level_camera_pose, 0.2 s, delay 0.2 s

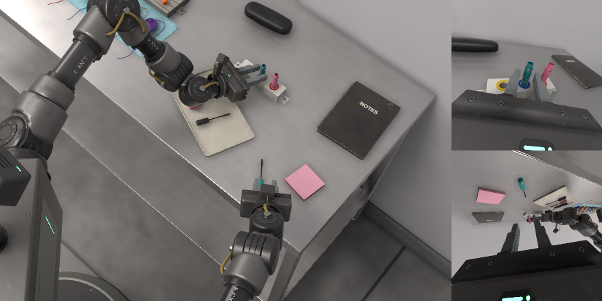R 161 1334 664, 8 57 82, -100 0 9, 30. L 166 1420 1056, 85 21 48, 50 -1 -87, 28. Camera 2326, 4 87 49, 100 -5 0
R540834416508557582400500509030 L542855514585521548550499413028

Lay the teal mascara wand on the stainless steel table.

R540834416508557581400500509030 L531846508585521548550499413028
